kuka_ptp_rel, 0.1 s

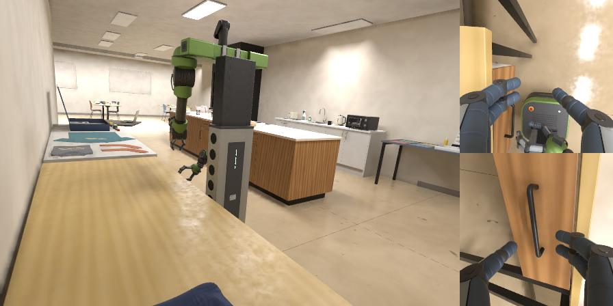R joints -24 -9 76 29 -55 -73, 357 72 720, 11 92 -38, 4 37 93, 55, tips 0 -37 146, 12 36 146, -12 36 147. L joints -19 18 85 29 -87 105, 577 18 883, 15 13 -98, -6 -99 -14, 46, tips 0 32 146, 12 -31 147, -12 -31 147. Torso joints 675. Base. Camera -1294 899 1309, 78 -59 -21, -59 -80 7

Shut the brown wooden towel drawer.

R: PTP_REL {A1 2.50, A2 -1.17, A3 2.05, A4 0.04, A5 -1.91, A6 -1.86}
R: GRIP(64.6)
R: SET_index({index_x 0.0, index_y 1.2, index_z 0.2})
R: SET_middle({middle_x 0.0, middle_y 1.1, middle_z 0.0})
L: GRIP(45.8)
